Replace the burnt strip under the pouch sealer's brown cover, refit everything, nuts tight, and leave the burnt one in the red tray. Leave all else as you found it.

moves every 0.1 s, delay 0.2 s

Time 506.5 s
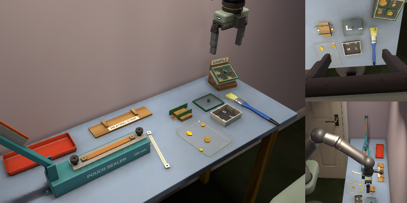C535 R562611486500600500582500558110e590515408

hold
R496501497500503500500
R489501491500508500500
R480502483500513500500
R473504477500518500500
R467505473500522500500
R463505470500525500500
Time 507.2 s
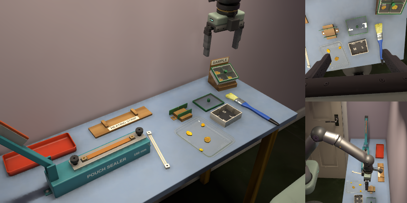C535 R556612480500600500589500545110e588514406

R461505468500526500500
R462505468500527500500
R461505468500527500500
R462505468500527500500
R462506468500526500500
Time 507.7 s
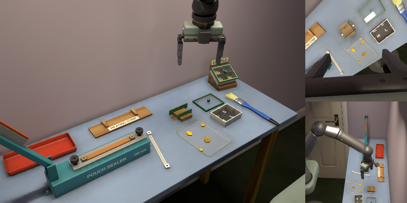C535 R537615466500600500600500503110e579513398

R462506468500526500500
R461505468500527501500
R461505469500527501500
R463505470500525500500
R467505472500523500500
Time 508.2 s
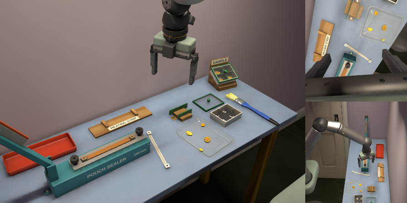C535 R513618447500600500586500449110e568514389

R474504477500518500500
R481502484500513500500
R488502491500508500500
hold
R500500500
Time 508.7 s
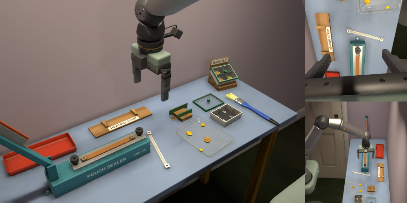C535 R498620434500600500563500423110e559518383

hold
R500500500500500501491
R499503499500504500500
R498509498500511500483
R495518495500519500500
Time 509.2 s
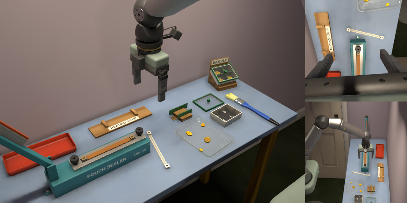C535 R498620434500600500562501421101e558518382

R493525493500528500477
R491530491500535500500
R491534491500539500483
R492534491500538500500
R492530492500534500496
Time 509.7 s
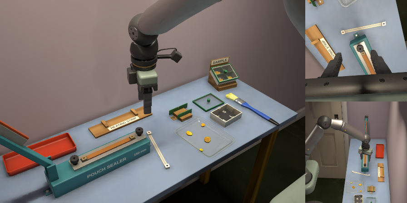C535 R494633431500600500516500401046e551523380

R494524494500526501500
R496519496500516501500
R499512499501507500500
hold
R500500500500500500500
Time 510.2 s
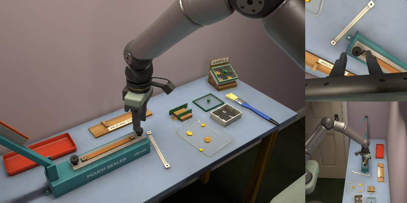C535 R491646427500600500469500405040e541531377

hold
hold
R499503500
R499509500
R500513499
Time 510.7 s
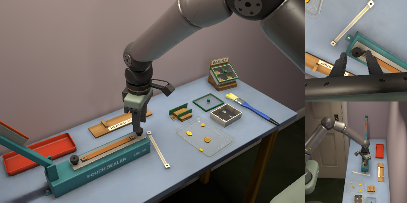C535 R491647427500600500468500405040e541532377

R500513499
R500509500
hold
hold
R500500500500500500471
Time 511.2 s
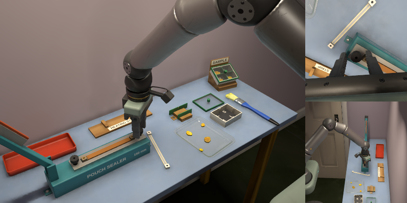C535 R491653427500600500468500405040e538535378

hold
hold
hold
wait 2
R500500500500482500500
R500500500500463500500
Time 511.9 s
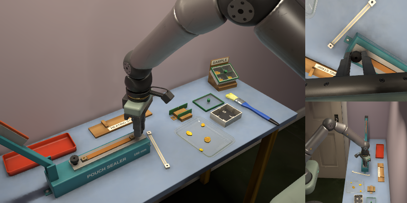C535 R491653427500600500468500405022e538535378

R500500500500452500500
R500500500500446500500
R500500500499443500500
R500500500499442500500
R500500500499441500500
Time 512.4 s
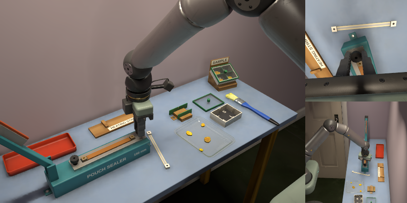C535 R491653427500600500545500411022e542533384

R500500500499442500500
R500500500499442500500
R500500500499442500500
R500500500499442500500
R501500500500442500500
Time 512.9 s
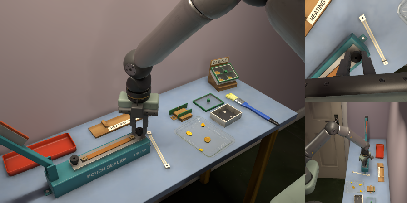C535 R491653427500600500600500501022e548532394

R501500500500442500500
R501500500500442499500e511504521
R501500500500442499500
R501500500500442499500
R501500500500442499500
